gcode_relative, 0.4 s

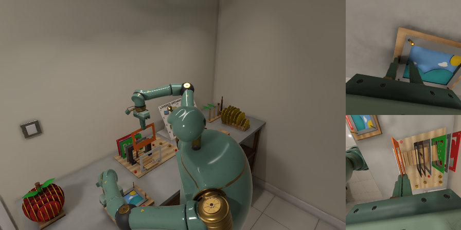R 314 -487 306, -4 4 -100, 61 -79 -6, 0. L 486 -116 41, 0 0 -100, -80 -60 0, 28. Base. Camera 258 685 952, -10 -89 -44, -99 13 -2

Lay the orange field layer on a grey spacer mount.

T1 G91 G1 X19.3 Y49.7 Z-8.1 A12.3 B10.3 C0.2 S0.0
T2 G91 G1 X-3.5 Y-3.4 Z67.4 A-1.3 B-0.7 C0.0 S27.9
